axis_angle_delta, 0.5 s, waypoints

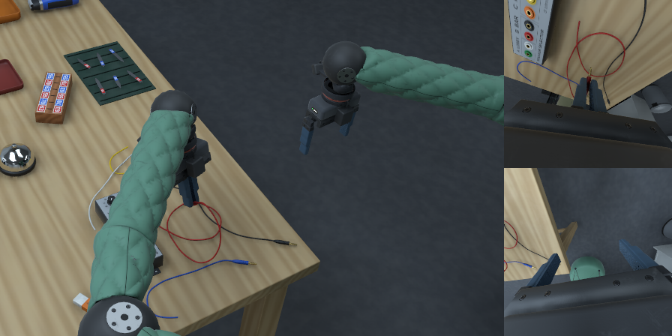R 836 -203 161, 0 0 -100, 0 -100 0, 110. L 883 119 102, -28 -7 -96, 22 -97 1, 7. Camera 83 742 1214, 51 -50 -70, -60 -79 12

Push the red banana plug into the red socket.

right position: 0.0 0.1 0.0; rotation: -0.78 -0.62 0.05 0.1
left position: 0.7 8.9 -0.3; rotation: -0.30 0.65 0.70 33.7; gripper: 0.0
